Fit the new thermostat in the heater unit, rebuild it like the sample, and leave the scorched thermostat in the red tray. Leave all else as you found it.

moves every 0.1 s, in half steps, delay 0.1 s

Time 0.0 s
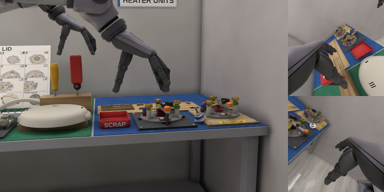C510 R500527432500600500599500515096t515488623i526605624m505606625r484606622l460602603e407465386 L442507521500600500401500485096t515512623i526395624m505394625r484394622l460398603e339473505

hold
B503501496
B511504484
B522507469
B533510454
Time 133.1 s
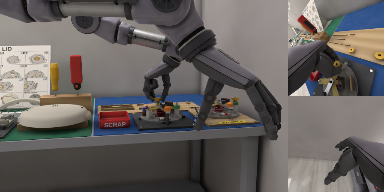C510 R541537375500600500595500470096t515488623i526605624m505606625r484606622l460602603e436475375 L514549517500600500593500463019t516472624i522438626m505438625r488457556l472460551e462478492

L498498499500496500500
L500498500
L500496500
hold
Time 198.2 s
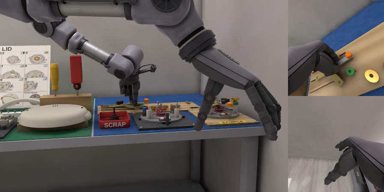C510 R541537375500600500595500470096t515488623i526605624m505606625r484606622l460602603e436475375 L492559552502600506519506402008t515465623i521442625m505442625r489460561l473462555e421479517

L500488500
L500488500r500499497l500499498
L499492502
hold
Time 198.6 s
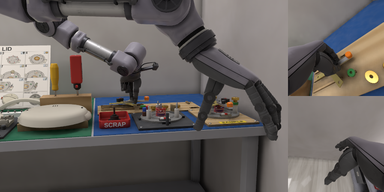C510 R540537375500600500595500470096t515488623i526605624m505606625r484606622l460602603e436475375 L492557551500600507519507402008t515465623i521442625m505442625r488459558l473462553e421479518

Lt503478491r500499499l500499499
hold
L500496500
L500482500r500499499l500499499
L500466500
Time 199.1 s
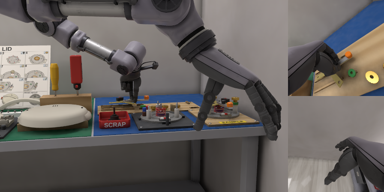C510 R540537374500600500595500470096t515488623i526605624m505606625r484606622l460602603e436475375 L492555551500600507519507402008t515465623i521442625m505442625r488458556l472460552e421478519

L501450498
L504440495500506500500
L513442472500524500500
L522454447499542502500
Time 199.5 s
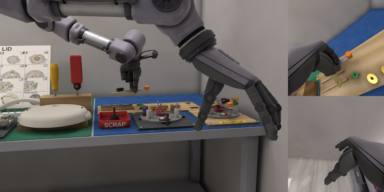C510 R541537375500600500595500470096t515488623i526605624m505606625r484606622l460602603e436475375 L494543549501600507511507401008t515465623i521442625m505442625r488457556l472460551e417473526

L530476427499554502500
L534492421500560500500
L535500416500564500500
L535500416500566500500
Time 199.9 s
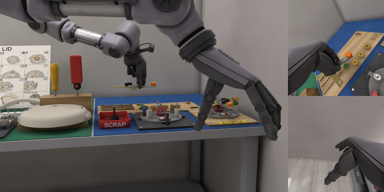C510 R540537374500600500595500470096t515488623i526605624m505606625r484606622l460602603e436475375 L501540532502600506468507406008t515465623i521442625m505442625r488457556l472460551e412477520

L535500416500568500500
L536500415500568500500
L537500418500564500500
L537500418498564499500
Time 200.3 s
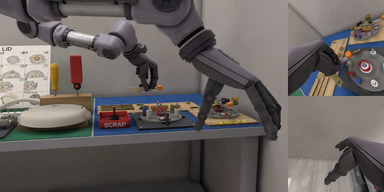C510 R540537375500600500595500470096t515488623i526605624m505606625r484606622l460602603e436475375 L509540514504600505426507433008t515465623i521442625m505442625r488457556l472460551e408482512

L535500419497564500500
L534500421499564502500
L532506431500556500500
L524516445498542499500
